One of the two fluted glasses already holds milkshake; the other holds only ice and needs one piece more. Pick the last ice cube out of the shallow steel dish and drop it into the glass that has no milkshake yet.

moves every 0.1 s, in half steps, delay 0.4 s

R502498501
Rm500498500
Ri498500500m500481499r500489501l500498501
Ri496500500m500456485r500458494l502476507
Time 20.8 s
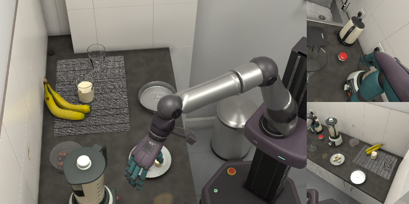C549 R506814445500600500438500421096t515488623i521606624m504606625r487607622l472604602e596768514

Ri495500500m502445462r502437467l506446496
Rm502459456r503450448l507439468
Ri498500500m502483469l505462455
Rl501489465
Rm500499494l500500486
Rt500501500i500499500m500500496r500501495l500501494
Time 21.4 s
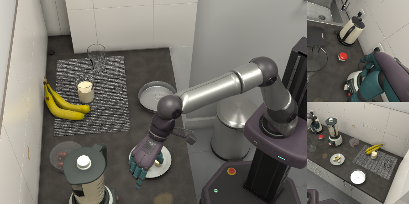C549 R506814445500600500438500421073t515488623i516605624m505547591r489543590l477549597e596768514

R502504517500502500500t500512501i500489501
R502514537500504500500t500514501i500488501
R503526565500506500500t500515501i500485501r500500499
R505536592500508500500t500513500i500486500
R505542612500510500500t500513500i500487500
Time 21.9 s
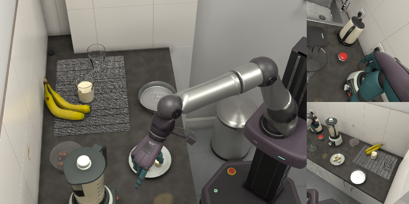C549 R506814445500600500438500422066t515491624i516601625m506544575r490540567l478539560e596768514

R505546625500512500500t500513500i500488500
R505546628500512500500t500501500i500498500
R506546630500512500500t501512499i501487499m500500498r500500498l500501498
R507544632500512500500t500502500i500496500m500500499r500499500l501500500
R506544633500512500500t499503500i499497500m500500501r500500501
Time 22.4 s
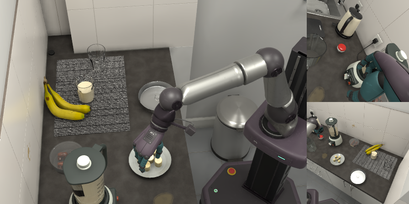C549 R506821463500600500433500425033t515514624i516579625m506544575r490540566l478539560e603763523

R506544633500512500500t500507499i500493499m500500501r499500500l501500500
R506544633500512500500t501522495i502479494m500500497r500500497l500500498
R506542633500512500500t500500501i500502500m501500500r500500499l499500500
R508544634500512500500t500493501i499510502m500500501r500500501l500500501
R506544633500512500500
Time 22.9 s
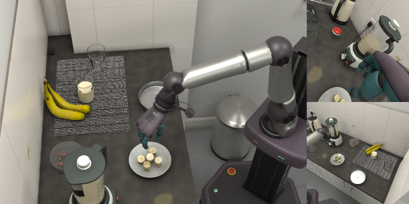C549 R507831491500600500427500432022t515520624i515571625m506543574r490540566l479539560e609760531

R506544633503512500500t500495500
R507546632503512500500
R507548632501512498500
R506548630500514500500
R506550630500514500500
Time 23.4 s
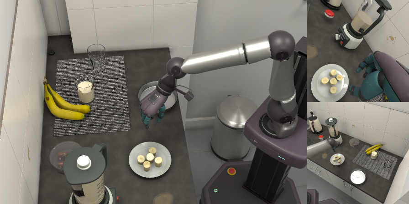C549 R509841519500600499421500438022t515521624i515573625m506544574r490540566l479539560e611760536

R505552628500514500500
R505556628500514500500
R508560624500514500500
R506562623502514501500
R507568619502514501500
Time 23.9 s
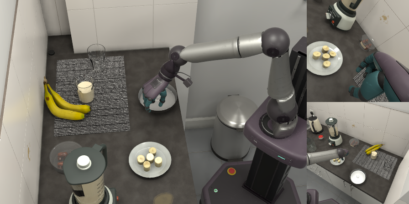C549 R510851547500600500416500446023t515520624i515573626m506544574r490540566l479539560e606761541

R507574616500516500500
R507576606500516500500
R505576592500516500500
R504566571502512501500
R505554549502510501500
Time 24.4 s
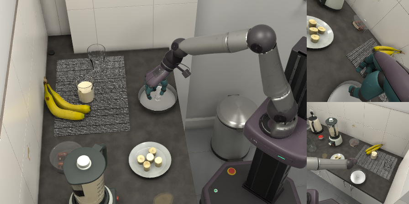C549 R511865573500600500410500455023t515520624i515573626m506544574r490540566l479539560e597765550

R504536531
R503518512500504500500
R502506504
hold
hold
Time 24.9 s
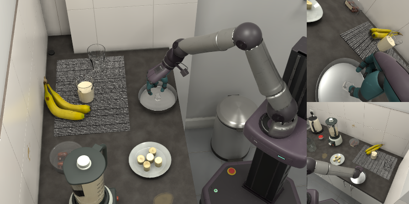C549 R511879588500600500407500464023t515520624i515573626m506544574r490540566l479539560e589771559

hold
hold
hold
R502496497
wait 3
R503502500t500501500i500499500
R506514505t500505500i500495500
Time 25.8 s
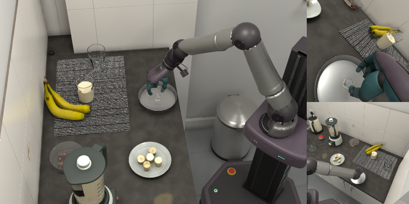C549 R511879588500600500407500464023t515520624i515573626m506544574r490540566l479539560e589772559

R510528510500502500500
R508536509t500504500i500495500
R506536505t500503500i500495500
R504530501t500503500i500495500
R503522500t500503500i500494500
Rt500504500i500494500
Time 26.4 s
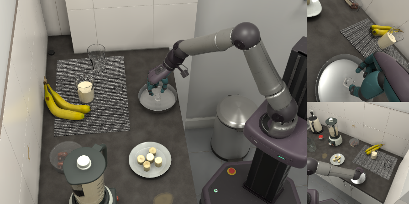C549 R512882589500600500406500465017t515525624i516569626m506544574r490540566l479539560e587773561

Ri500494500
Rt500501500i500497499
Rt500502499i501497498m500500498r500500498l500500499
Rm500500497l500500498
Ri500498499r500500497
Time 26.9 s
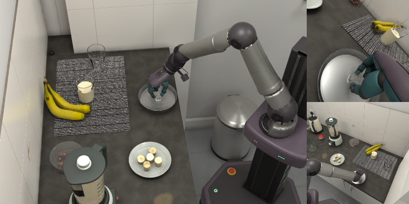C549 R512887589500600500406500465010t515528624i516562626m506544574r490540566l479539560e586774563

Rm500500498r500501498l500501498
hold
hold
R500498497504500488500
R495498496509500475500
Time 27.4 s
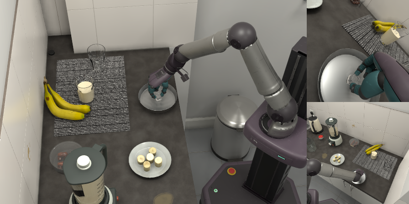C549 R512887589500600500406500465010t515527624i516561625m506544572r490540564l478539558e586775563

R492498494515500464500
R491498495517500458500
R491498495518500456500
R492500497518500453500
R491500495518500453500
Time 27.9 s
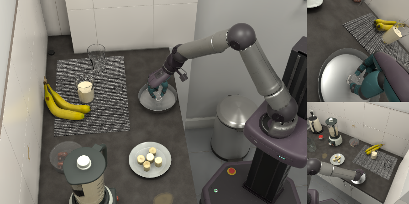C549 R512887589509600502407509465010t515527624i515561625m506544571r490541563l478540557e582775558

R491502495518500453500
R491504495518500456500
R492506497518500456500
R494506495517500458500
R494506495516500459500e447570474
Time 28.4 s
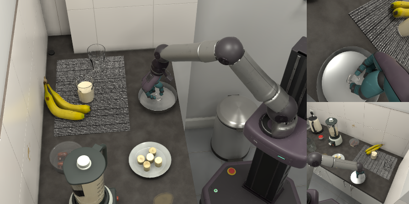C549 R511887589540590514415543468010t515527624i515561625m506544571r490541563l478540557e570783546

R494506495514500463500e453568479
R495504496512500469500
R498502499509500479500
hold
hold
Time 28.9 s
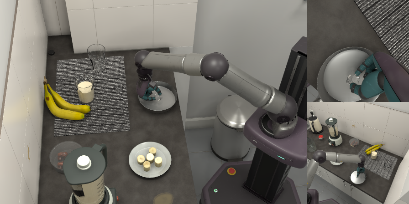C549 R510888589566571524433570475010t515527624i515561625m506544571r490541563l478540557e559797540

hold
hold
hold
hold
hold
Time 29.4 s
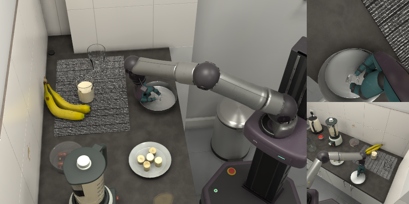C549 R510888588574561528443579479010t515527624i515561625m506544571r490541563l478540557e556802539

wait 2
R502498501t500502500i500499500
R500496500t499500500i500500501
R497494500t500498500i500502500
R498490499499500502500t500495500i500504500
R500482500496500512500t500491500i499512499m500500501r500500501l500500501
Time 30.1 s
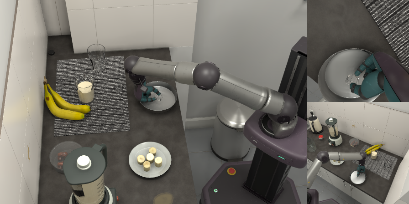C549 R510888588574561528442579479010t515527624i515561625m506544571r490541563l478540557e556802539

R506472502491500525500t500494500m500500502r500500502
R510466503488500536500i500508500m500500502l500500501
R515466504485500539500m500500502r500500502l501500501
R515472504484500541500
R514476505484500541500m500500501r500499501
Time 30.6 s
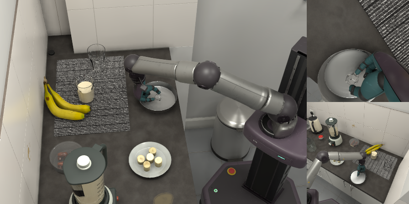C549 R509886588570566526438575477022t515520624i515571625m506544572r490541564l478540558e558798540

R514484505484500543500m500500501l500499501
R514488505484500543500
R515494504483500542500
R515496504484500541500
R515496504485500539500
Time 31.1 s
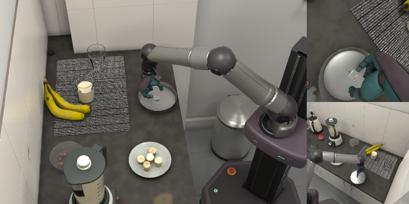C549 R511881589548586518419551470025t515519624i515574625m506544574r490540566l479540559e570783544

R515496504486500537500
R512498504488500531500
R510498503491502525500
R506498502495502516500
hold
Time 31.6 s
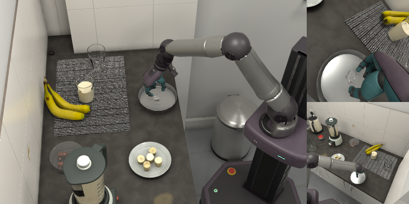C549 R512881589520598507409521466025t515519624i515574625m506544574r490540566l478539559e582774552

hold
hold
hold
R496514495500506500500t500505500i499496500
R493530492500510500500
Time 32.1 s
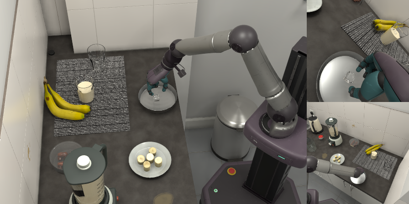C549 R512881589508600503406509466025t515519624i515574625m506544574r490540566l478539559e586772556

R493542492i500495500
R496540495t500503500i500495500
R500532497500502500500t500503500i500495500
R501524498t500503500i500495500
Rt500504500i500495500
Rt500504500i501495500
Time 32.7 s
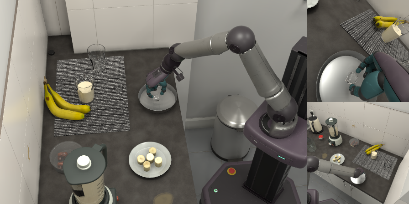C549 R511887589509600503405509470017t515524624i515569625m506544574r490540566l478539559e583774557

Rt500502499i500497499
Rt500506499i501493498m500500497r500501498l501500498
Rr500500497
Rt501508498i501493498m500500497r500500497l501500497
Ri501493498m500500497r500500497
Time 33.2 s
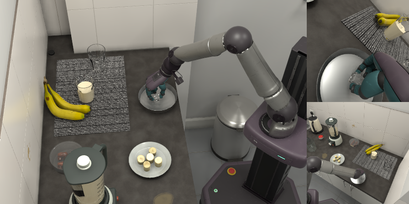C549 R511890589509600503405509470012t515527624i515565626m506544574r490540566l478539559e582776558

Rm500500497r500500497l500500498
Rm500500497r500500497l500500498
hold
Rm500500497r500501498l500501498
hold
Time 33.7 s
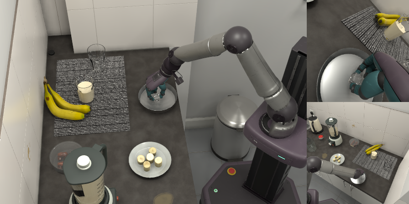C549 R511890588509600503405509470012t515527624i515564625m506544569r490540562l479539556e582776558

R503490500
R502476501m500501498r500501499l500501499
R498452503499506504500
R491428508495516509500e529476475
R481408515493526515500r499501499
R466396527491534518500
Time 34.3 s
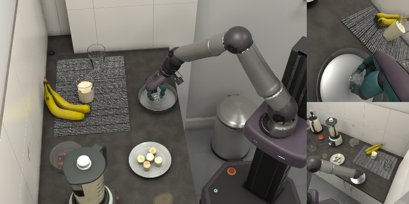C549 R511889589509600503405509470012t515527624i515564625m507544566r490541559l479540553e582775558

R450396539490540520500
R434404550491542521500
R422418559491542521500
R414430563491542521500
R408444568491542521500
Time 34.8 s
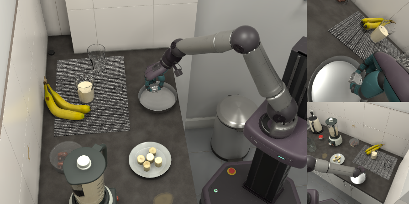C549 R507873592500600498401500485012t515527624i515564625m507545564r490542558l478541552e589770554

R402454568490542523500
R400464572491542521500
R400472572492542524500
R397478572493542522500
R397484572492542524500
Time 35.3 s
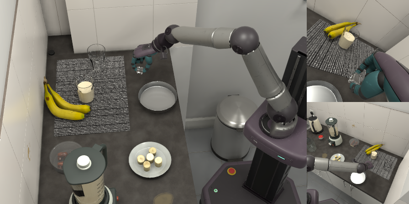C549 R489857604484599494402486517012t515527624i515564625m507545564r490542558l478541552e583774555

R396490574492542524500
R397496575492542524500
R402500571493540522500
R411504560493536520500
R426504547496528515500
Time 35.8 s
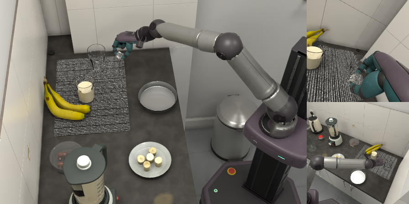C549 R466852620467594494415474546012t515527624i515564625m507545564r490542558l478541552e570787558

R443506535
R465504523501508506500
hold
hold
hold
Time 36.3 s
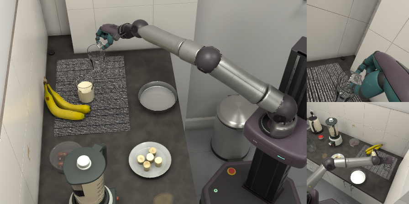C549 R446852634455589499434467568012t515527624i515564625m507545564r490542558l478541552e556808562

hold
R506504505509502492500
R511510509518502483500
R514518511528504474500
R514520511530504470500
